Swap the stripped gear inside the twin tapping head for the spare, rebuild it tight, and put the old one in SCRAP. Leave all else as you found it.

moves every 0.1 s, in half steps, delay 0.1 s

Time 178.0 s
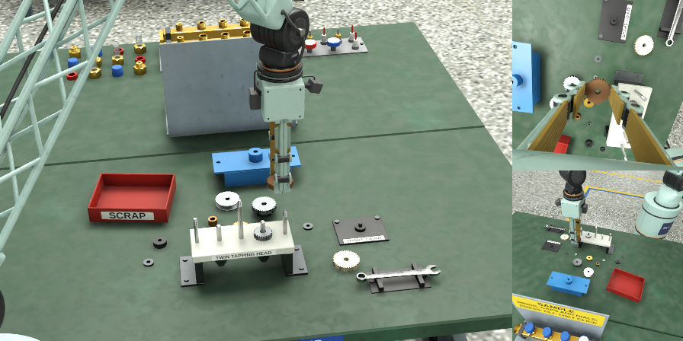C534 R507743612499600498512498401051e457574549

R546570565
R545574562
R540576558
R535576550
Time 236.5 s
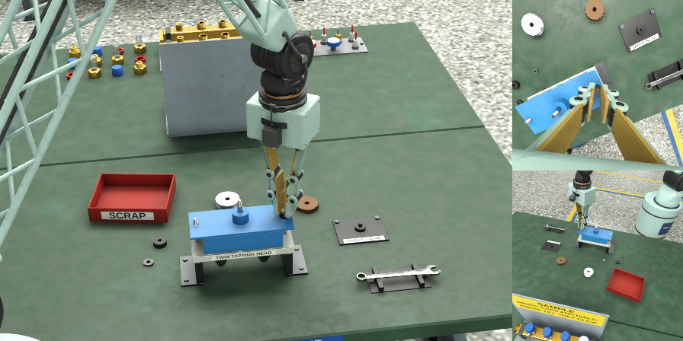C534 R507739582500600500582500443012e456561531

R502506501500584500500
R502506501502584501500
R500506500500582500500
R500504500500582500500
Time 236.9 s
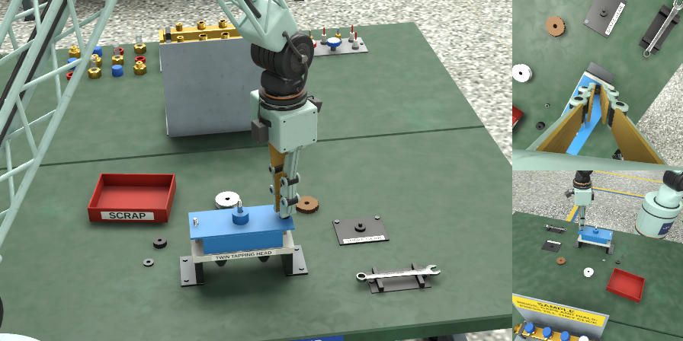C534 R507739582500600500533500406012e456561531

R500504500500584500500
R502504501500584500500
R502504501500582500500
R500502500500582500500
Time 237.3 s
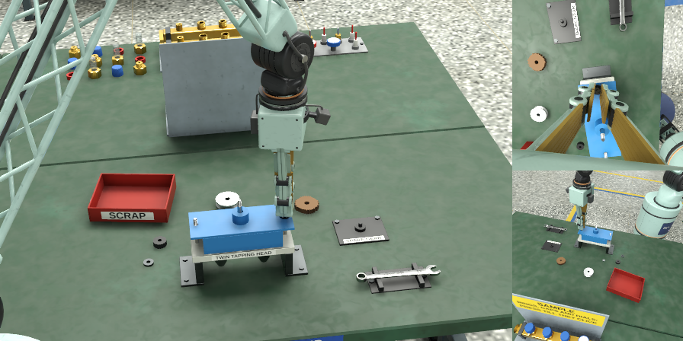C534 R507739582500600499471499404012e456561531

R500502500500582500500
R500502500500582500500
R500502500500582500500
R500500500500582500500
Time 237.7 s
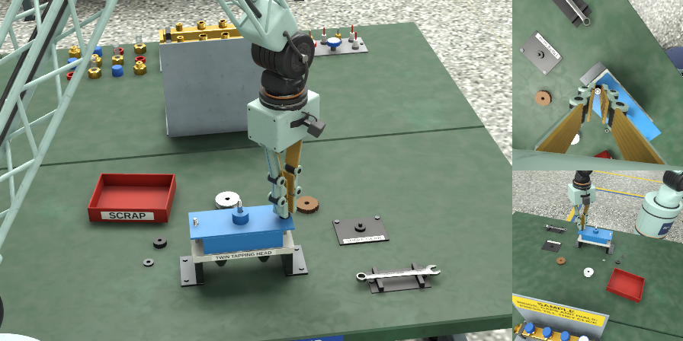C534 R507739582500600500421500439012e456561531

R500500500500582500500
R500500500500582500500
R500500500500582500500
R500498500501582498500
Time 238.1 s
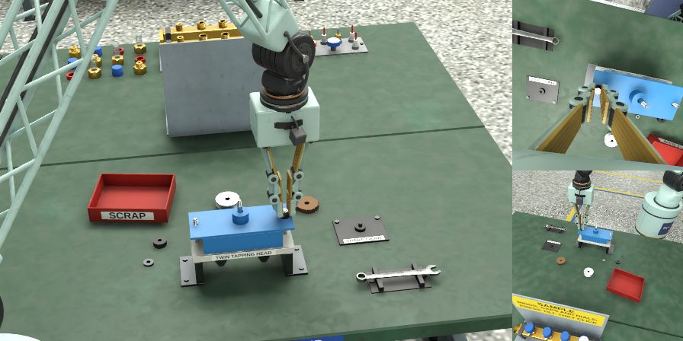C534 R507739582500600500400500497012e456561531

R500498500500580500500
R500498500500564500500
R500498500500544500500
R500498500500522500500
